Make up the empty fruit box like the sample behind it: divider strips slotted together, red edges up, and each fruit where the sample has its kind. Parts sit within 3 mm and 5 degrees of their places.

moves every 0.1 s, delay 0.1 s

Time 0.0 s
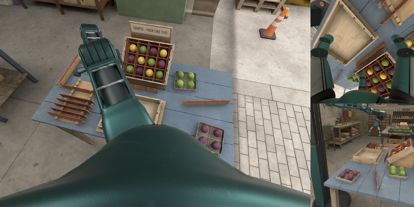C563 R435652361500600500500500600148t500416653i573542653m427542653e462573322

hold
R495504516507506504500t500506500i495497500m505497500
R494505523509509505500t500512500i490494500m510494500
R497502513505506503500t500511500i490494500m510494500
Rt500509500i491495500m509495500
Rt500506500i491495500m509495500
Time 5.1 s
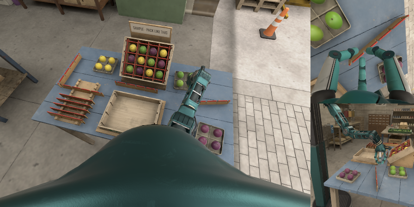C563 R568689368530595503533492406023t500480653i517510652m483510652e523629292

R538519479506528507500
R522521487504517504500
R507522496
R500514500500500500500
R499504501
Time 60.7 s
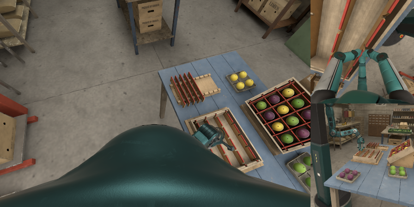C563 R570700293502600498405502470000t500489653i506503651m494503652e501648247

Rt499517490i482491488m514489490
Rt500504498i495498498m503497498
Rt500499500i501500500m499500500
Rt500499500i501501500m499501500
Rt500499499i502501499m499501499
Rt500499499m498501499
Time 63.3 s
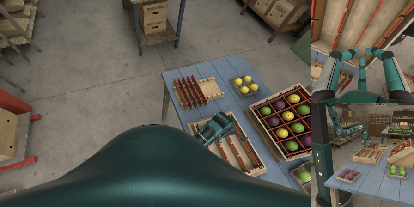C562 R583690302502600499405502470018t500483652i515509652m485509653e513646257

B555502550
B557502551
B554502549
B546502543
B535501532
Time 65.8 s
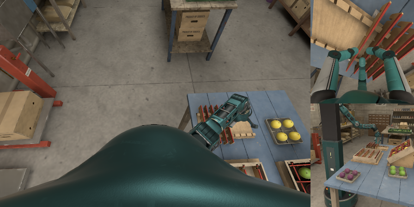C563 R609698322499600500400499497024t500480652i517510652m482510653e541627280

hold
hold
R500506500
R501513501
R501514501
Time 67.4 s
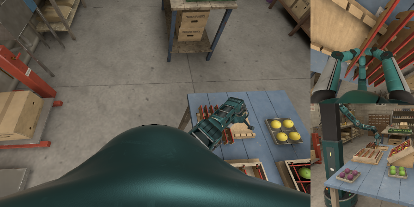C563 R609704323500600500400500497012t500486652i513508652m488507653e543625282

Rt500505500i496498500m505497500
Rt500499500i496498500m501500499
Ri495497500
Rt500499499i495497500
Rt500501499i494497499
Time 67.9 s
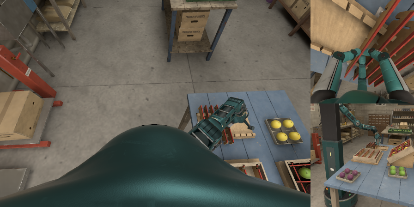C563 R609704323500600500400500497007t500486653i509505653m490506653e543625282

Rt500507497i493496496m506496497
Rt500515493i484491488m517490490
Rt500522487i476486479m525486481
R500498500t500523486i475485478m524486481
R500486500m524486481
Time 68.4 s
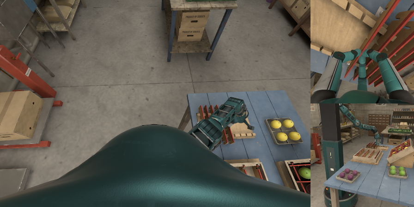C563 R609704323500600500400500497000t500488652i506503652m494503650e543625282

R500472499
R499457497
R499449493500502501500
R499461479500514501500
R500480465499527501500
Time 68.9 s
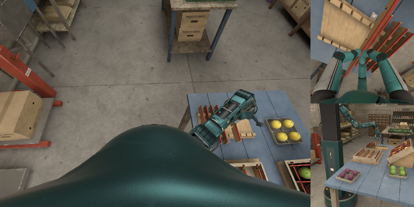C563 R609684320501600501400501501000t500489652i505503651m494503650e540629279

R500494455499534501500
R500498450500536500500
R499500448499536500500
R499500449499536501500
R500501449499537501500
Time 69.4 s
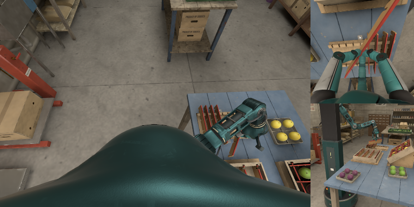C563 R608681295500600501420500560000t500489652i505503651m494503650e538633271

R500501448499537500500
R500501448499536500500
R499501450499535501500
R499504456499533501500
R500507465499529501500
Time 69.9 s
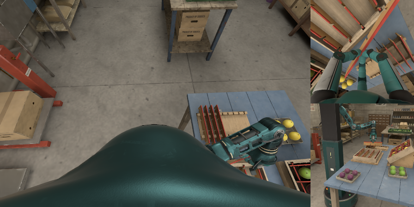C563 R607682267500600501476499597000t500489652i505503651m494503650e541634262

R500512478499517500500
R500515489500506500500
R499512496
R499507498
R500503499499499500500
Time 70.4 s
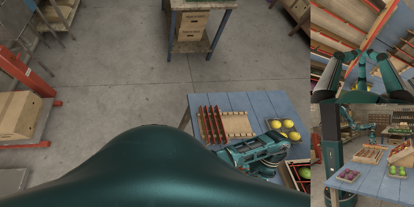C563 R607688259500600501498499600000t500489652i505503651m494503650e543634258

hold
hold
hold
R500502501499500498500
R500503502498500497500
R499505501
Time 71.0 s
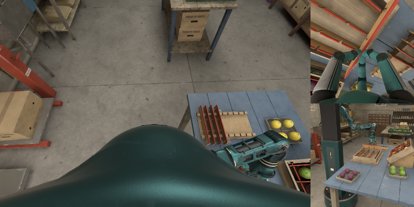C563 R607689259501600499497501600000t500489652i505503651m494503650e543634258

R499506501499500498500
R499507500
R499508500
R499510500500500501500
R500511500500500502500
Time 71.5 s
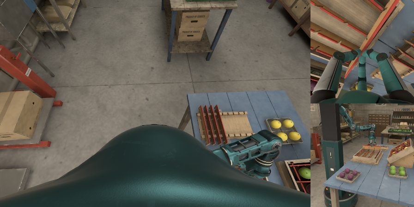C563 R607692259504600498497503600000t500489652i505503651m494503650e541635258

R502512500
R502514500500500502500
R500513500
R500509500
R500505500
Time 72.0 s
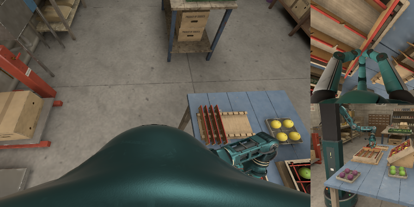C563 R607699259500600497497503600000t500489652i505503651m494503650e544633259

hold
hold
hold
Rt500516492i482490487m517490488
Rt500505498i494497497m505497497
Rt500499500i501500500m499500500
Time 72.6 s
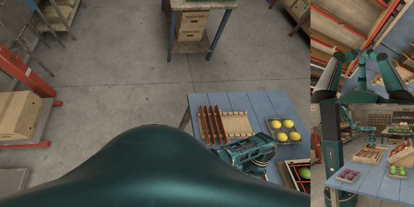C563 R607700259500600498497502600000t500488652i505503651m494503650e544633259

Rt500499500m499501500
Rt500499499i501501499m499501499
Rt500499499i502501499m498501499
Rt500496499i506504500m496502500
Rt500496500i508505501m495503502
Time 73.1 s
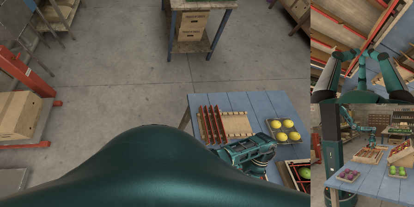C563 R607700259500600498497503600005t500485652i508504651m492505650e544633259

Ri506504501m495503502
Rt500500501
R500497500t500501500
R500486501
R499477505500498500500m499501500
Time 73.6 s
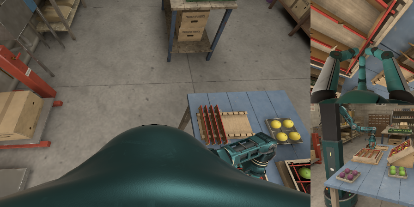C563 R607700259500600498497503600017t500482653i515509652m486508652e544633259

R497477517500489500500
R496482529500479501500
R495491538500472501500
R494497543501468501500
R494500545501467501500
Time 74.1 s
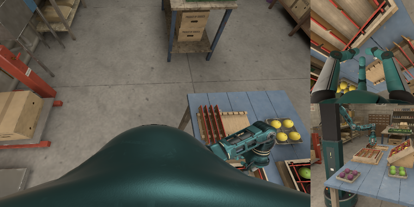C563 R606690271501600498470502595018t500483652i515509652m485509652e540635263

R494500544501468501500
R494500544501468500500
R494500544501468500500
R494500545501468500500
R495500545501467500500
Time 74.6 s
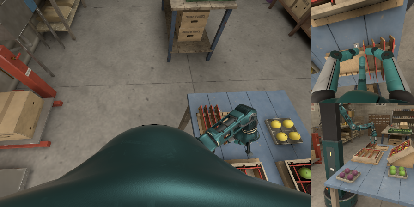C563 R603690295500600498420501560018t500483652i515509652m485509652e534636270

R495500544501468500500
R494502541502470500500
R495506533502475500500
R497512523501481500500
R499517513501490500500
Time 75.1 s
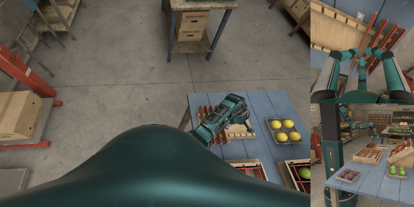C563 R600691318500600500400500506018t500483652i515509652m485509652e533634275

R499519505
R500511502
R500503501
hold
hold
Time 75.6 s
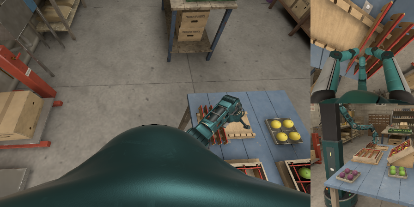C563 R600698322500600500400500497018t500483652i515509652m485509652e533633277

R501506501t500497500i503501500m497502500
R501512502
R500514502
R500512501
R500507500
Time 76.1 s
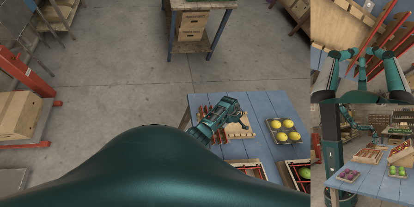C563 R600702322500600500400500497023t500480652i517510652m483510652e534632278

hold
hold
Rt500502500i498499500m502499500
Rt500504500i496498500m504498500
Rt500504500
Rt500504500i496498500m504498500
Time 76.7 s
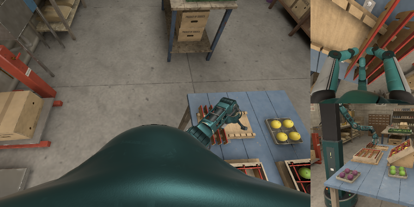C563 R600704322500600500400500497021t500482652i516509652m484509652e535632278

Rt500504500i496497500m504498500
Rt500504500i496498500m504498500
Rt500504500i496497500m504498500
Rt500504500i495497500m504498500
Rt500499500i499500500m504497500
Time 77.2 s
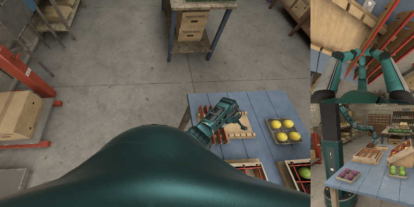C563 R600704322500600500400500497009t500487652i511506653m489506652e535632278

Rt500499500m505497500
Rm505497499
Rt500505498i494497497m505497497
Rt500514493i484491490m514492490
Rt500522488i475486482m523487482
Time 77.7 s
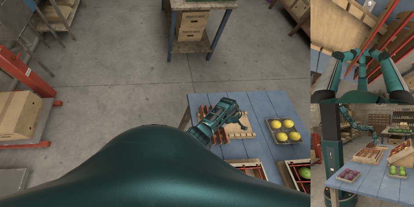C563 R600704322500600500400500497005t500486653i509505652m493504653e535632278

R500498500t500523486i475486481m525485479
R500487500i475486480
R500472500
R500456498i476486481
R500449491500503500500
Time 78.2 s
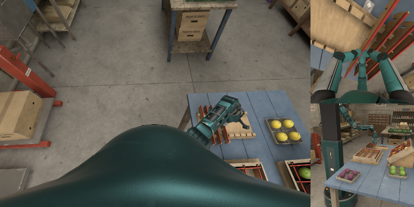C563 R600698322500600500400500497000t500489652i506503651m494503651e534633277

R503461472500514501500
R505480453499527501500
R506494442499534501500
R507499437500536501500
R507501435499536501500
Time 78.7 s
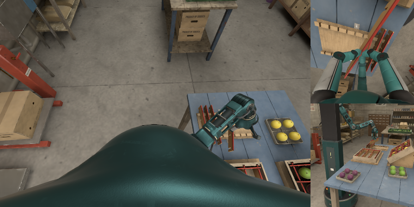C563 R602681304500600501405500531000t500489652i506503651m494503651e533636271

R507501435499536500500
R507500435499536500500
R507500435499536501500
R507501435499536501500
R508501436499535500500
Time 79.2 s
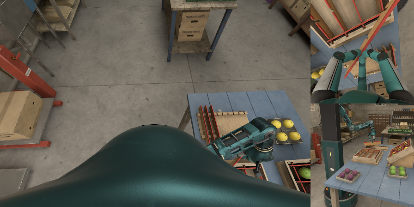C563 R605681269500600501445499584000t500489652i506503651m494503651e535638260

R507503443499533500500
R505507452499529500500
R502515470499517501500
R501519486499506500500
R500513495499501500500
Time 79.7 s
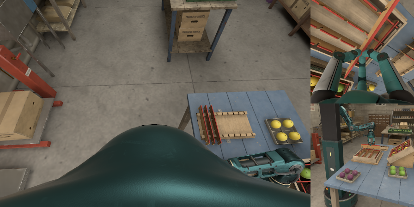C563 R607685242500600501496499600000t500489652i506503651m494503651e542636251

hold
hold
R501501501498500498500
R501503501497500497500
R500505501498500498500
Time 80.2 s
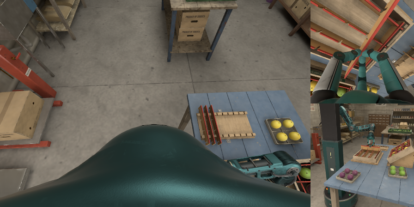C563 R608688240501600499497501600000t500489652i506503651m494503651e541636250

R500506500499500499500
R499507500
R498508500
R499509500500500501500
R500511500
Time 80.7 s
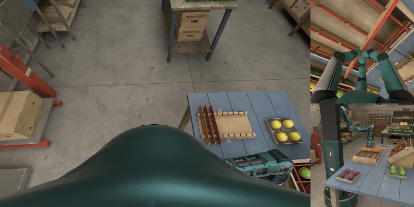C563 R607692241503600497497503600000t500489652i506503651m494503651e540637251

R501514500500500502500
R501517500
R501517500
R500517500
R500514500
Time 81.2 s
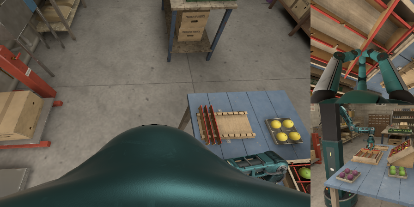C563 R608700241500600497497503600000t500489652i506503651m494503651e542635251

R500511500
hold
R500501500
hold
hold
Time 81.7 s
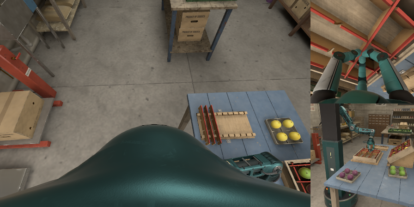C563 R608705241500600497497503600000t500489652i506503651m494503651e543635251

Rt500521487
Rt500515491i483490487m517490486
Rt500504497i497498497m503498496
Rt500495500i508504501m492504501
Rt500495501i509505502m491505502
Rt500495501i510506503m490506502
Ri506503502m495503501
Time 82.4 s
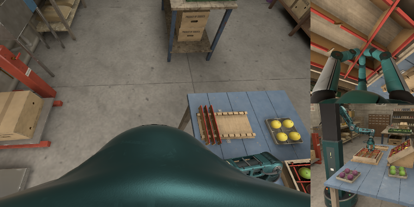C563 R608705241500600497497503600013t500484652i512507652m488507652e543635251

Rt500499500i502501500m499501500
R500498500i499500500
R500487500t500501500
R500474502499499501500
R497467513500493501500
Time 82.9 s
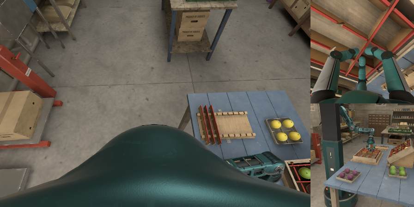C563 R608701241500600497497503600018t500483653i515509653m485509652e542635251

R494468527500486501500
R490481543500476501500
R488494555501469501500
R486500560501467501500
R486500560501467501500
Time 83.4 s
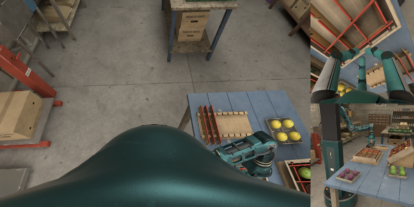C563 R604690262500600497458502591018t500483653i515509653m485509652e535639257

R487500560501466501500
R487500559502466501500
R487500559502467500500
R487500560502467500500
R487500560502467500500
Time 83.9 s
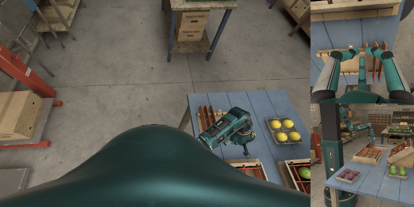C563 R597690295500600498412501548018t500483653i515509653m485509652e528640265

R487501558502468500500
R489505548501472500500
R492511535501478500500
R496518520502488501500
R499520509
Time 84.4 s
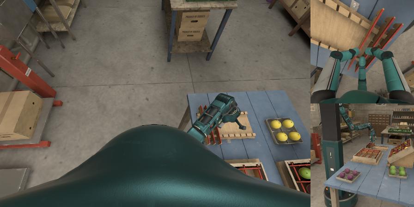C563 R591694320500600499400500498018t500483653i515509653m485509652e527638273

R500512503501500500500
R500504500
hold
hold
R499506500t500497500i502501500m498501500
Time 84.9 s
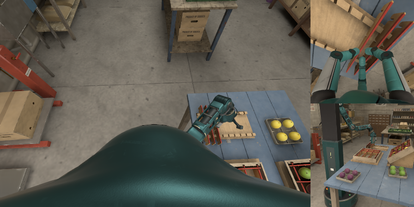C563 R591698322500600500400500497018t500483653i515509653m485509652e527637274

R499512501i503502500m497501500
R499514501
R500512500
R500507499
hold
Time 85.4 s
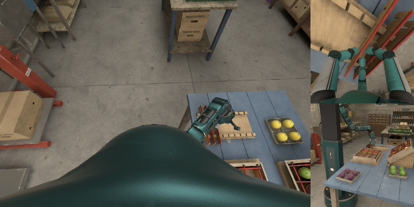C563 R591704322500600500400500497024t500480653i518510653m483510652e527637275

R500500500
hold
Rt500503500i497498500m502499500
Rt500506500i495497500m504498500
hold
Rt500506500i495497500m504498500
Rt500506500i495497500m504498500
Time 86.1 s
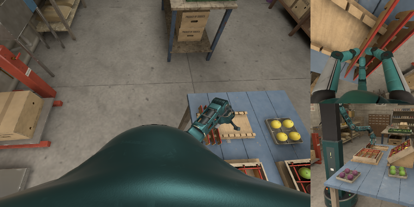C563 R591704322500600500400500498016t500485653i514508653m485509652e528637275

Rt500506500i495497500m504498500
Rt500501499i499499499m504497500
Rt500500499m505497500
Rm506497499
Rt500502499i499499499m502499499
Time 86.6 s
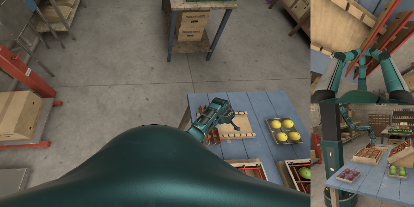C563 R591704322500600500400500498008t500488653i511507653m489506653e528637275

Rt500511495i489493494m510494493
Rt500519489i479488486m520488485
R500498500t500524485i474485480m526485479
R500486500i477487482m524486481
R500471499i479487484m523486482
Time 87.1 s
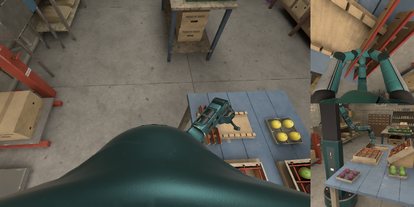C563 R591704322500600500400500498001t500489652i507504650m494504651e527637275

R500455497t500522486i479487484m522486483
R502448490500502500500i479487484m522486483
R506461470500513500500t500523486i479487484m521486483
R510481449499525501500i480487484m521486483
R512494438499530501500i480487484m521486483
